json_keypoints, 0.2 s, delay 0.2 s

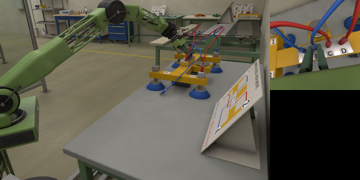R 1181 157 160, 44 -54 -71, -78 -62 -1, 14. Base. Camera 308 -997 533, 34 85 -40, 92 -38 -4
{"arm": {"points": [1128.2, 222.9, 245.6, 1194.3, 168.1, 160.1, 1167.7, 146.9, 159.8]}, "base": [0.0, 0.0, 0.000]}

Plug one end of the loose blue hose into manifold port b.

{"arm": {"points": [1128.8, 221.9, 229.1, 1188.7, 162.7, 143.1, 1173.1, 150.3, 143.0]}}
